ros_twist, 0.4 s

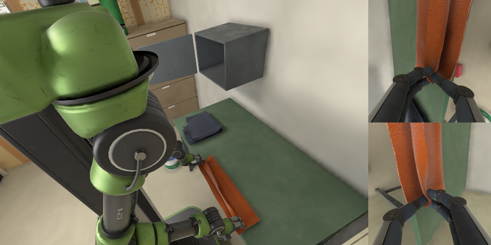R 312 -222 40, 77 0 -64, 64 0 77, 0, tips 0 -11 143, 12 3 146, -12 2 147. L 313 191 40, 77 0 -64, -64 0 -77, 0, tips 0 10 144, 12 -3 146, -12 -3 147. Base. Camera 110 -459 935, 18 76 -63, 91 -36 -18

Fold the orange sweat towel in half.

right_twist: {linear: {x: -0.029, y: 0.000, z: -0.023}, angular: {x: 0.01, y: -0.03, z: 0.00}}
right_gripper: {position: 0.000}
right_thumb: {thumb_x: 0.000, thumb_y: 0.000, thumb_z: 0.000}
right_index: {index_x: 0.000, index_y: 0.000, index_z: 0.000}
right_middle: {middle_x: 0.000, middle_y: 0.000, middle_z: 0.000}
left_twist: {linear: {x: -0.029, y: 0.000, z: -0.021}, angular: {x: -0.01, y: -0.05, z: 0.00}}
left_gripper: {position: 0.000}
left_thumb: {thumb_x: 0.000, thumb_y: 0.000, thumb_z: 0.000}
left_index: {index_x: 0.000, index_y: 0.000, index_z: 0.000}
left_middle: {middle_x: 0.000, middle_y: 0.000, middle_z: 0.000}
cmd_vel: {linear: {x: 0.000, y: 0.000}, angular: {z: 0.000}}
